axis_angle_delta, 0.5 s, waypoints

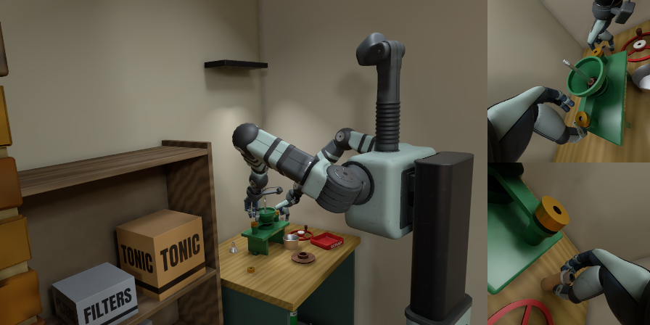R 644 -154 59, -1 0 -100, 97 25 -1, 23, tips 13 20 105, 21 56 105, 6 55 105, -9 36 47. L 566 80 163, 1 2 -100, -93 37 0, 40, tips 13 -13 105, 20 -65 106, 5 -66 105, -8 -34 56. Base. Camera -462 957 639, 76 -62 -18, -64 -77 -5

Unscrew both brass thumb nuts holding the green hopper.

right position: -0.5 1.1 7.9; rotation: 0.02 0.01 -1.00 6.8; gripper: 4.1; thumb: 0.0 -0.8 0.0; index: -0.1 1.0 0.0; middle: 0.0 1.0 0.0; ring: 0.0 -0.2 0.8
left position: 0.0 0.0 0.0; thumb: 0.0 0.0 0.0; index: 0.0 0.0 0.0; middle: 0.1 0.0 0.0; ring: 0.0 0.0 0.0
base: 0.0 0.0 0.0
